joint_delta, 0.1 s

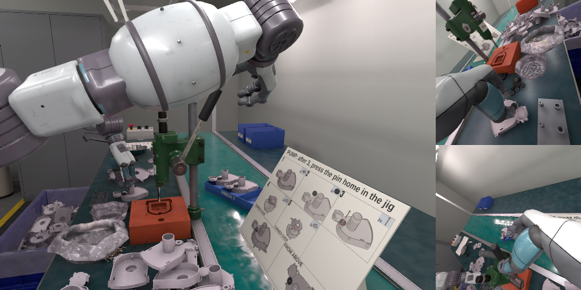R joints 135 30 -68 33 126 -91 27, 945 -225 1203, -45 79 -42, 88 31 -36, 72, tips 21 11 153, 30 104 155, 6 104 154. L joints 142 64 -116 121 93 -40 -3, 653 189 821, 0 0 -100, -55 84 0, 14, tips 21 -34 153, 23 -82 154, 9 -55 87. Torso joints 284. Base. Camera 724 -904 1231, 26 94 -23, 96 -27 1

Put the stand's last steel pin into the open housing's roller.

R499500500499500500500499t500499500i500500500m500500500 L518502510501523479495499t500500500m500500503 B500500500
